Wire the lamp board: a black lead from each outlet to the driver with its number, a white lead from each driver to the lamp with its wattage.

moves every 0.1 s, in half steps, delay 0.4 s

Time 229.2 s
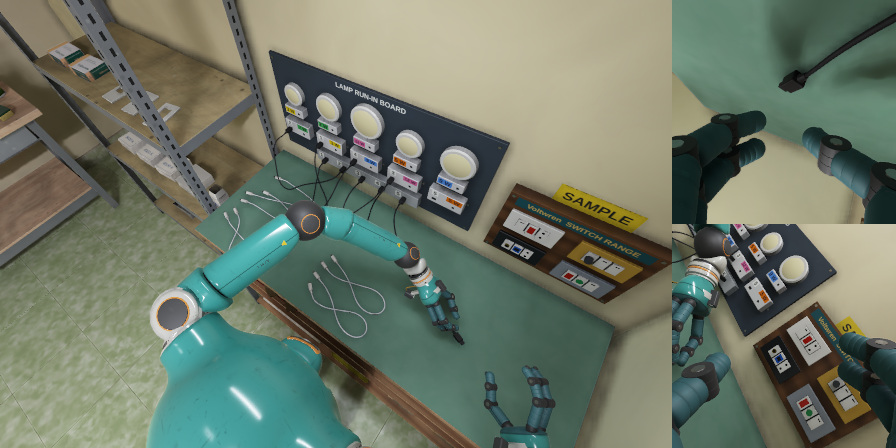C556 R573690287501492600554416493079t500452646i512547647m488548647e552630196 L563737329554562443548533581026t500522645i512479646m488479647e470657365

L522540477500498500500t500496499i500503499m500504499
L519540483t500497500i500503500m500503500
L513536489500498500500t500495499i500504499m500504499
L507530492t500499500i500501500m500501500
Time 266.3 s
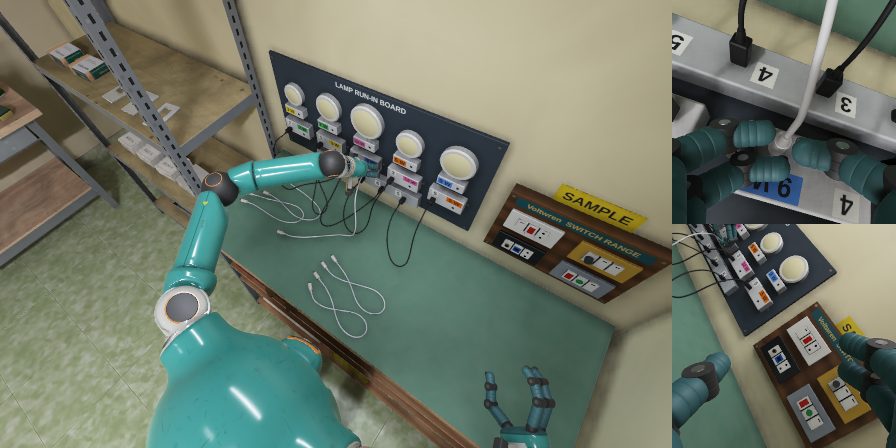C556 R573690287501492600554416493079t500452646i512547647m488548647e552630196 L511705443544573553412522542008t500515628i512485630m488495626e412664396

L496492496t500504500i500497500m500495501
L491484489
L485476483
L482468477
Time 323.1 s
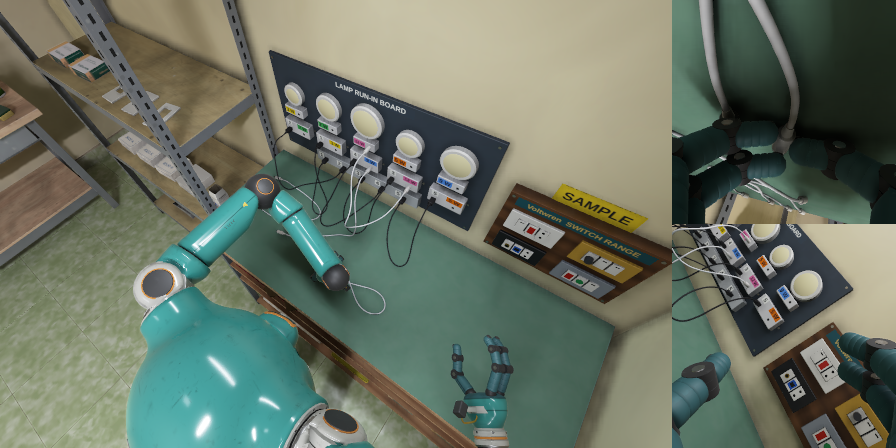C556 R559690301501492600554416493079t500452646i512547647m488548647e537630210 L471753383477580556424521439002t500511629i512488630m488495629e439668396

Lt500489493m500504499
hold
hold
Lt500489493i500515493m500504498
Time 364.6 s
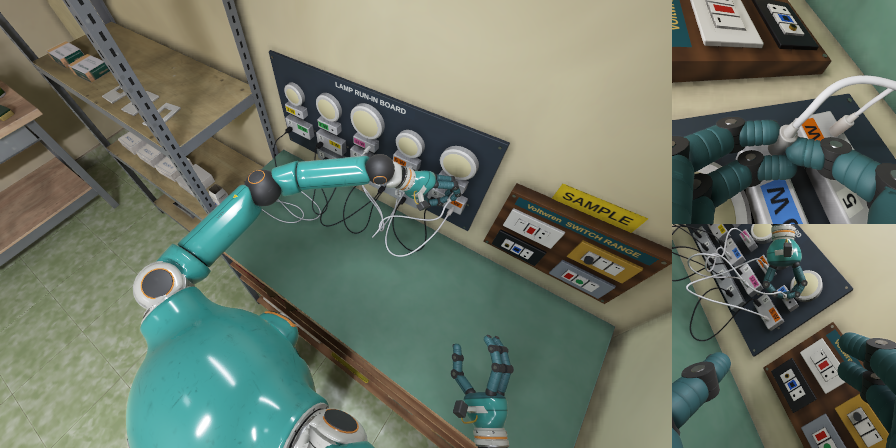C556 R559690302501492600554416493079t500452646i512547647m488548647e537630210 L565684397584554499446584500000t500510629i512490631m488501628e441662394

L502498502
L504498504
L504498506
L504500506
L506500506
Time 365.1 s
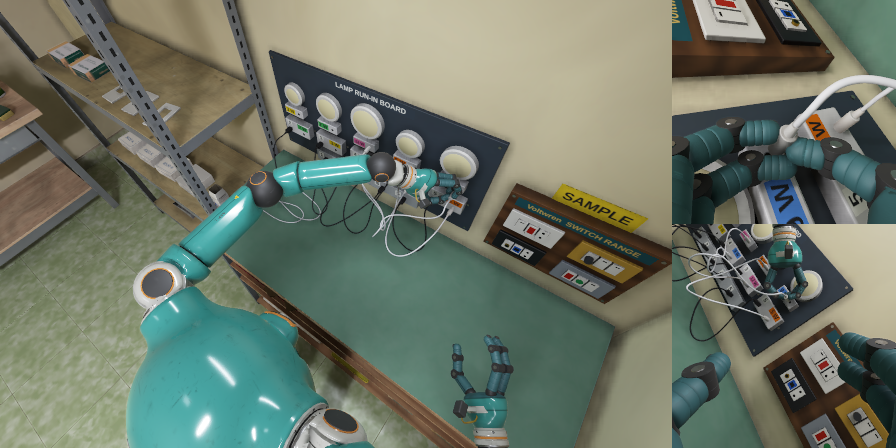C556 R559690302501492600554416493079t500452646i512547647m488548647e537630210 L565684398584554499446584500000t500510629i512490631m488501628e442662394

L506500506
L504500506504494498500
L502498506508488495500e491482507
L499498508510486495500t500491495i500515490m500502498
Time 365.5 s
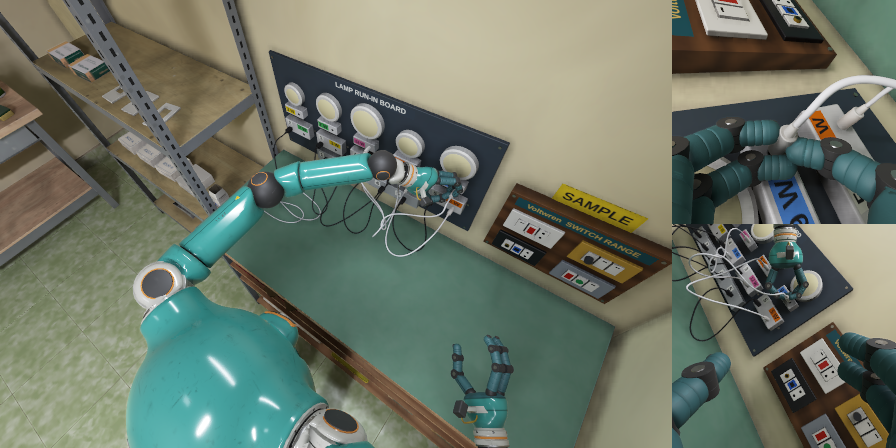C556 R559690302501492600554416493079t500452646i512547647m488548647e537630210 L566684399584554499446584500000t500510629i512490631m488501628e443663393

L499498512510486495500t500490494i500516489m500503498
L501498514508486495500t500489493i500517488m500504497
L501500512508488495500i500516489
L499500512506492496500
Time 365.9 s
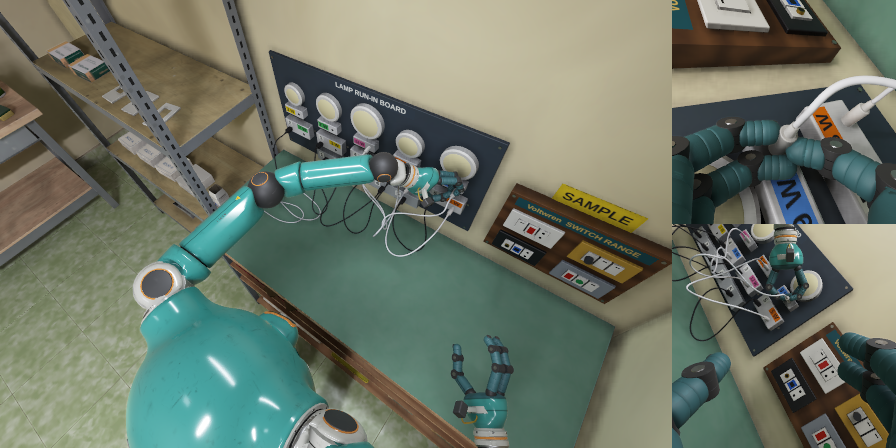C556 R559690301501492600554416493079t500452646i512547647m488548647e537630210 L567684400585552506448585500000t500510630i512490631m488501628e442660393

hold
hold
hold
hold
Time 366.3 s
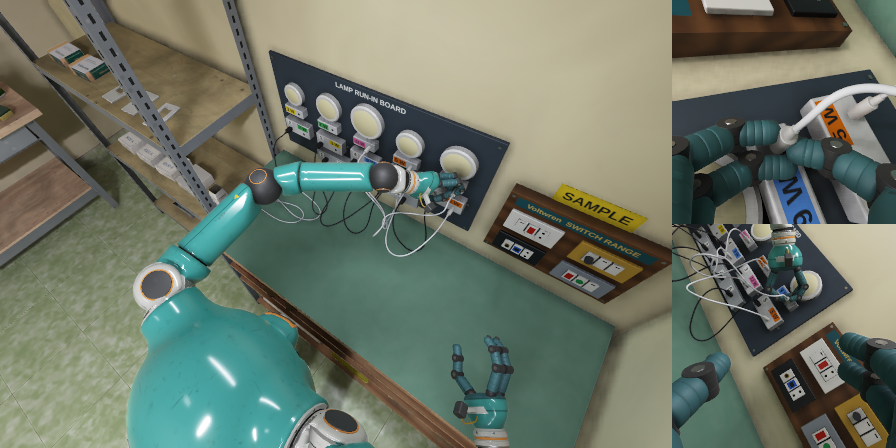C556 R559690301501492600554416493079t500452646i512547647m488548647e537630210 L567684400586548516451587502000t500510630i512490631m488502628e442659393

hold
hold
hold
hold
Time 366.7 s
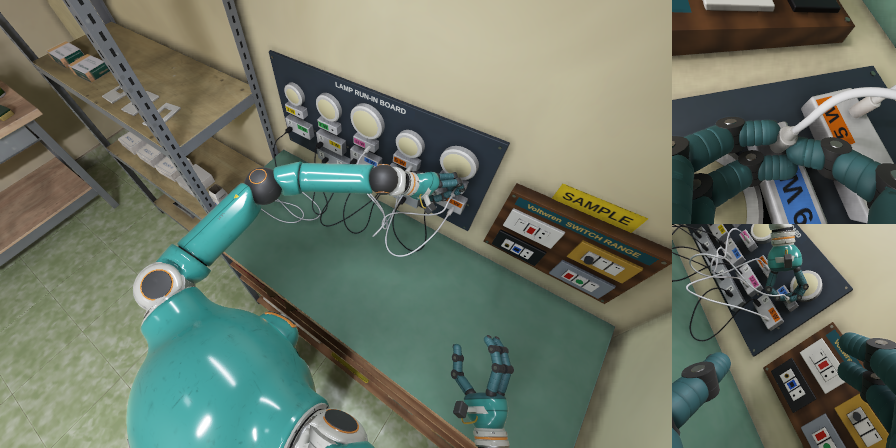C556 R559690301501492600554416493079t500452646i512547647m488548647e537630210 L567684401586548517451587502000t500510630i512490631m488502628e442659393

L499500512
L501500516
L501502518
L501502520t500488493i500517487
hold
L501502520
hold
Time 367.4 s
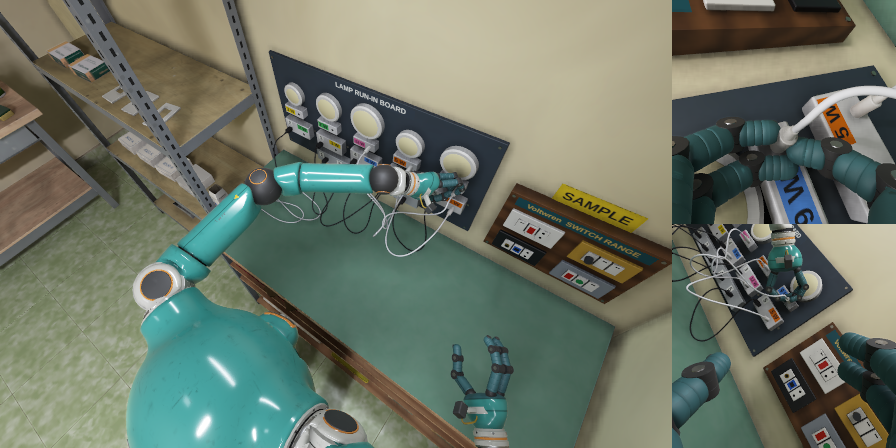C556 R559689301501492600554416493079t500452646i512547647m488548647e537630210 L568684401586548517452587502000t500510630i512490631m488502627e442659393

hold
L499502510t500494497i500509494m500501499
L500502502498498498500t500501500i500501500m500499500
L498502500497498492500t500502500i500499500m500498500
L498502498497500486500t500503500i500497500m500497500
L498502494497502482500t500504500i500496500m500496500
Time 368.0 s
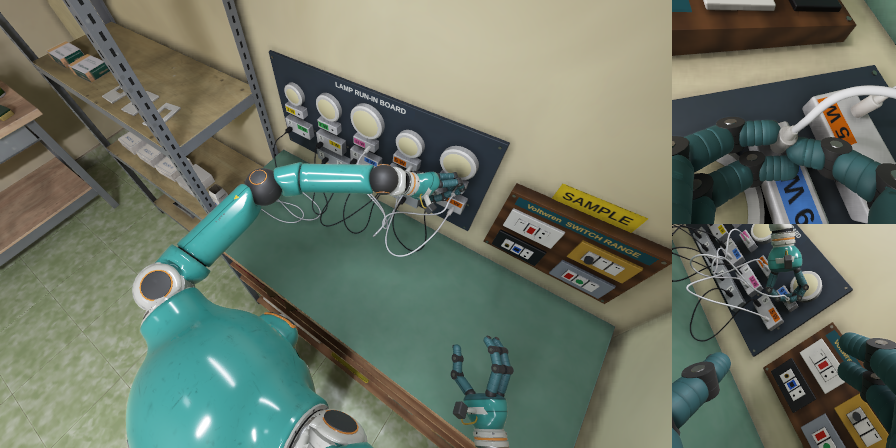C556 R559690301501492600554416493079t500452646i512547647m488548647e537630210 L568684401586547517452588502000t500510630i512490631m488502627e442659393

L499502492499504480500t500508500i500492499m500487501e483526513
Li500494499m500485502
L500500498500500496500t500502500i500498500m500488503
Lm500493502
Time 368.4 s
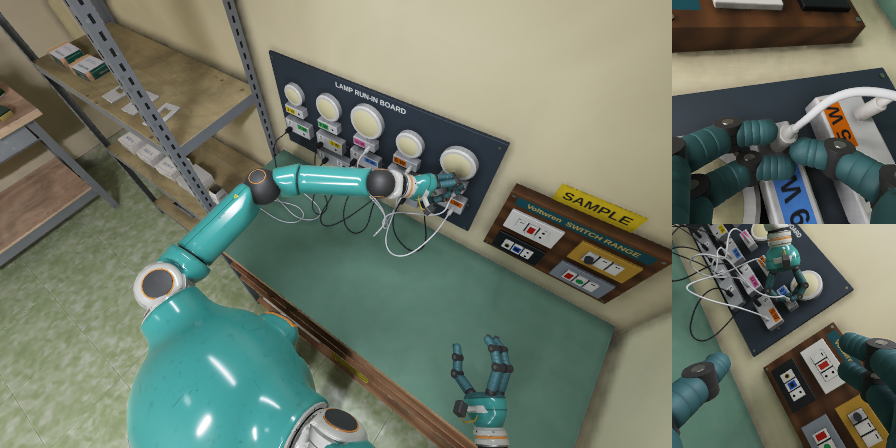C556 R559690302501492600554416493079t500452646i512547647m488548647e537630210 L567684400590539517460592500004t500514630i512487631m488499627e439663396

Li500501500
Lm500498501
hold
L498500500t500495500i500505500m500504501
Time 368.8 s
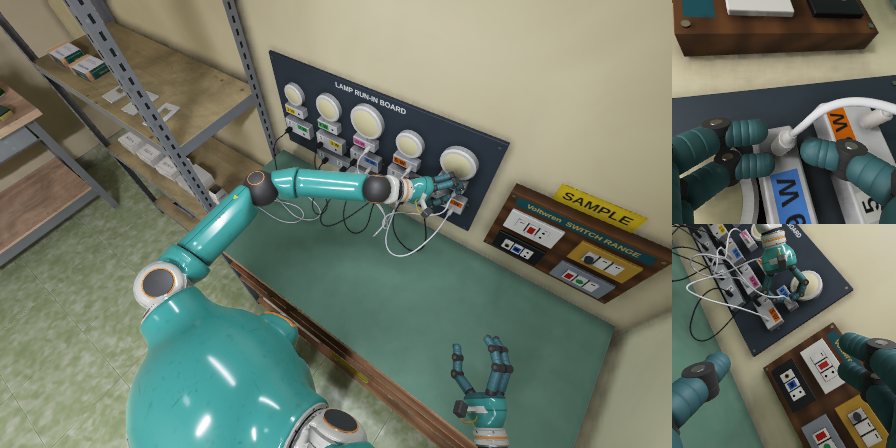C556 R559690302501492600554416493079t500452646i512547647m488548647e537630210 L567684400593534516466594501018t500519630i512482631m488485630e438665396

Lm500505500
Lt500495500i500505500m500505500
Lt500496500i500505500m500505500
Lt500501500i500505500m500501500
Li500506499m500500499
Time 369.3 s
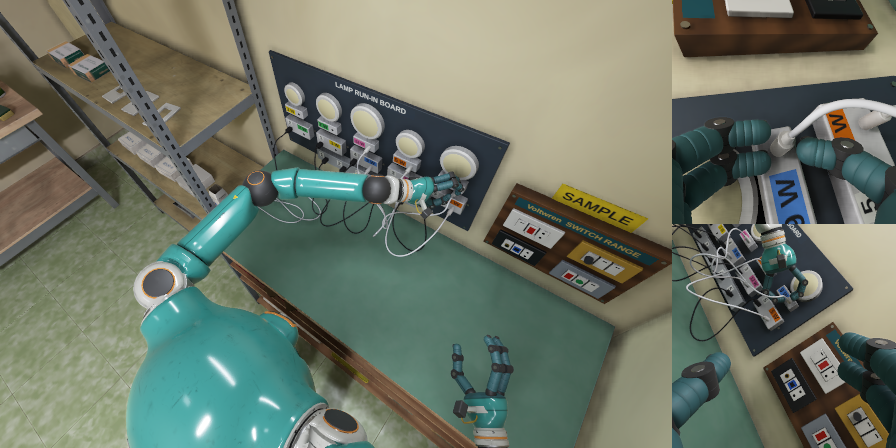C556 R559690302501492600554416493079t500452646i512547647m488548647e537630210 L567684399593534516466594501012t500515630i512486631m488486631e438665397

Lt500497497i500502498m500503498
Lt500491495i500504497m500507497
Lt500491495i500504497m500507497
L500500502i500506497
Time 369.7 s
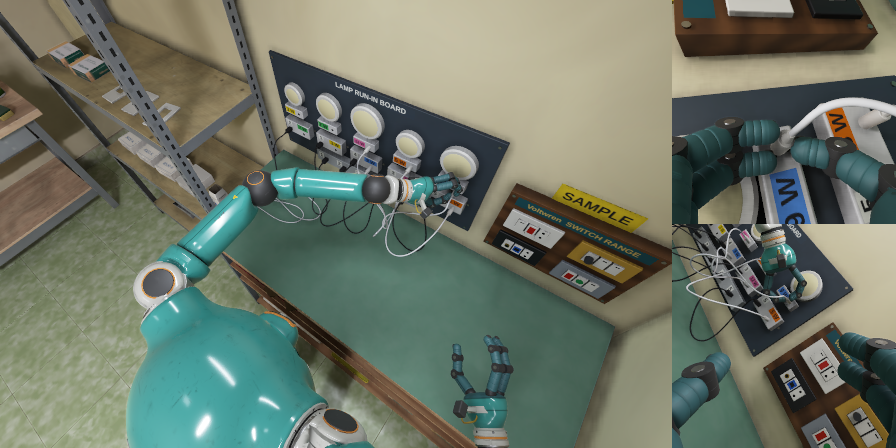C556 R559690302501492600554416493079t500452646i512547647m488548647e537630210 L567684399593534516466594501008t500514630i512490631m488488631e438665397

L498500502t500493495i500507495
L500498506t500494497i500508496m500503499
L501498508t500496498i500507497m500500501
L501498510t500495498
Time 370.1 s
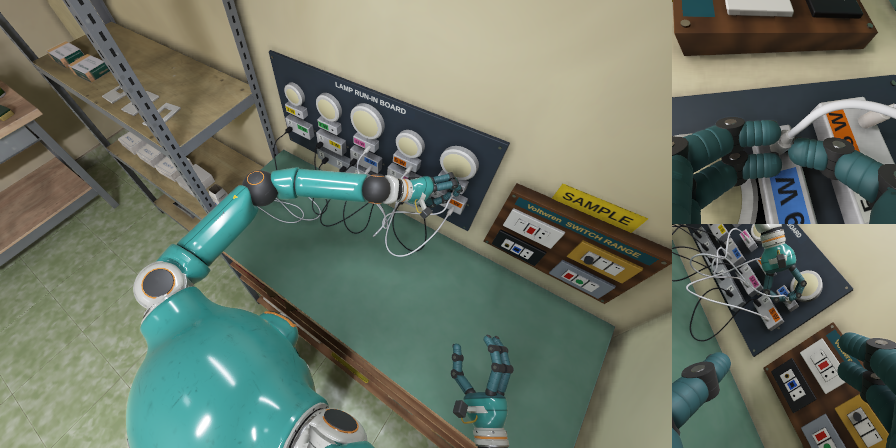C556 R559690302501492600554416493079t500452646i512547647m488548647e537630210 L567684400593534516466594501002t500511628i512489631m488494628e438665397

L503500512t500494497i500508496m500501500
L503500514t500492496i500509495m500502498
L503500514t500491495i500510495m500503498
L503500514t500490494i500511494m500503498
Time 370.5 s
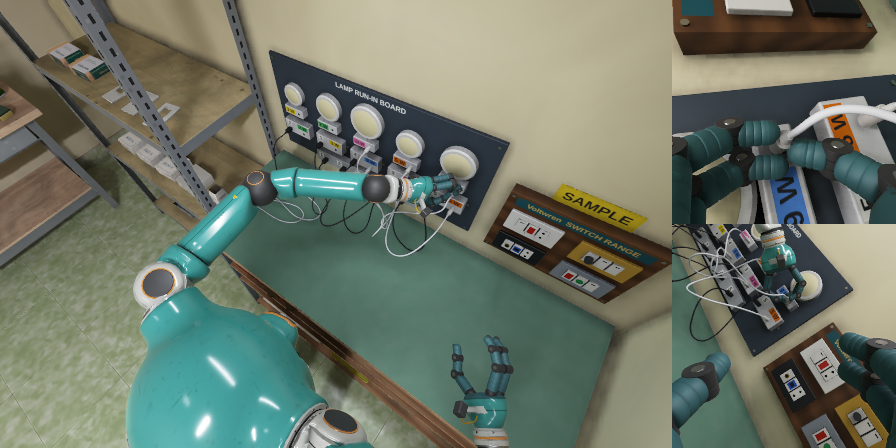C556 R559689301501492600554416493079t500452646i512547647m488548647e537630210 L567684400593534516466594501001t500511629i512489630m488496628e438665397

Lt500489493i500513493m500503498
Lt500489494
Lm500502499
hold
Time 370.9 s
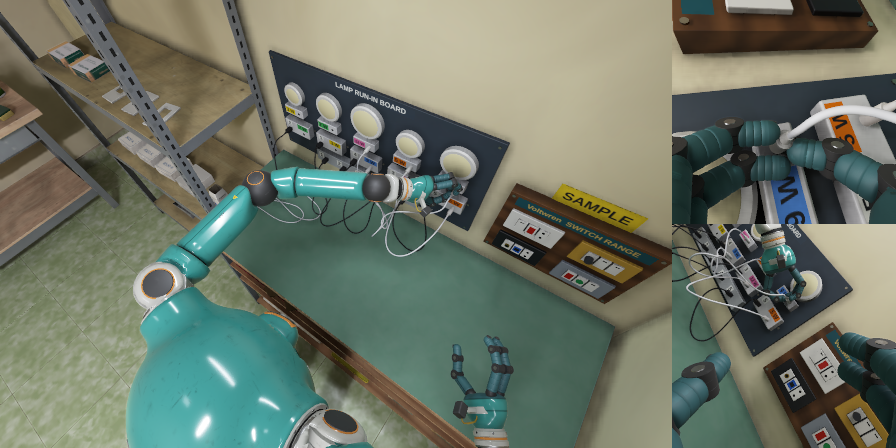C556 R559689301501492600554416493079t500452646i512547647m488548647e537630210 L567684400593534515466594501000t500511628i512489630m488498626e438665397

L500500506
L500500500t500491496i500510495m500501500
L500500500t500497498i500504498
L500498500t500501500i500499500m500499500
Lt500503500i500498500m500498500
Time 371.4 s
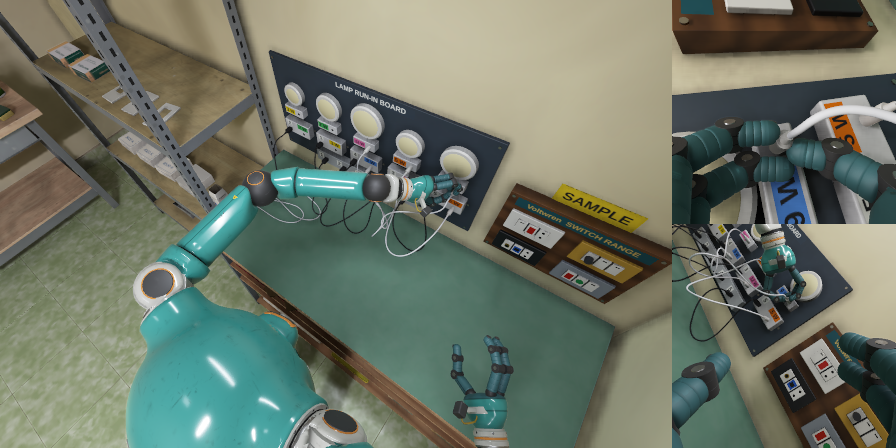C556 R559690301501492600554416493079t500452646i512547647m488548647e537630210 L567684400593534516466594501000t500510629i512489631m488500626e438665397

Lt500504500i500497500m500496500
Lt500505500i500496499m500495500
Lt500507500i500494499m500488502
Lt500504501i500497500m500488504
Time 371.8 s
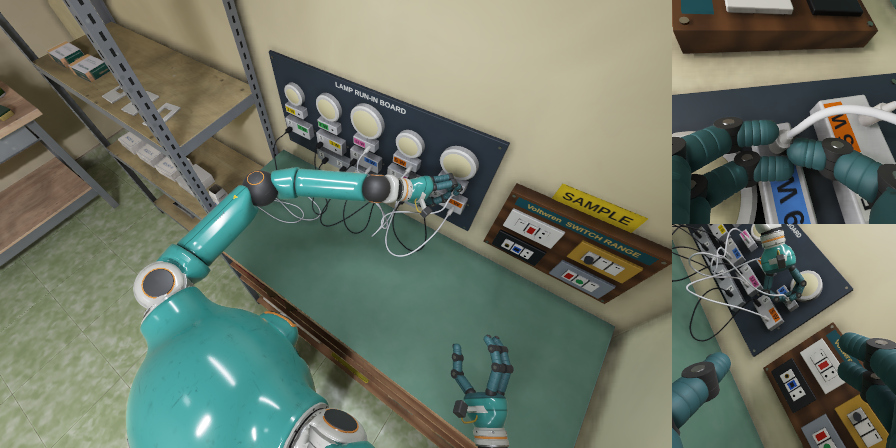C556 R559690302501492600554416493079t500452646i512547647m488548647e537630210 L567684400593534516466594501002t500512629i512488631m488499626e438665397

Lm500490503
Lm500494502
Lm500496502
Lm500497502
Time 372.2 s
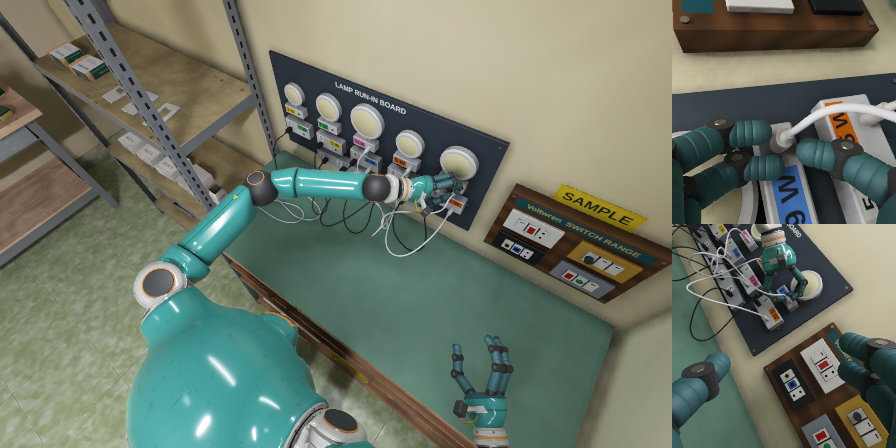C556 R559690302501492600554416493079t500452646i512547647m488548647e537630210 L567684400593534516466594501016t500518629i512483630m488489628e438665397

L498500500t500503500i500496500m500494502
L490498499m500493502
L480494497t500503500m500493501
L466488492m500498500
L453484485m500501499
